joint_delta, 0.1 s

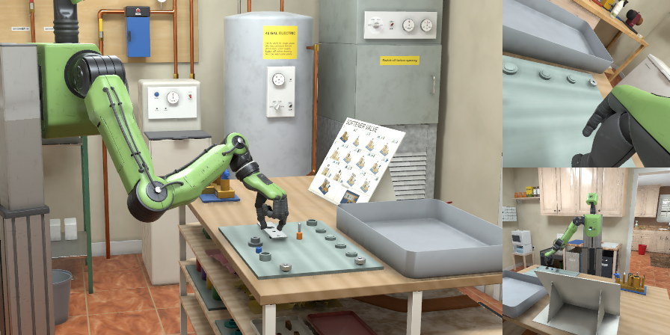R joints 2 34 117 -101 64, 436 -393 904, -1 -3 -100, 50 -87 2, 16, tips 15 25 125, 15 69 126, 7 43 74, -10 40 66. Torso joints 743. Base. Camera -638 -1916 1401, 54 82 -18, 83 -55 0

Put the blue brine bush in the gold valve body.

R449495525523523501t500500500i500500500m500500500r500500500
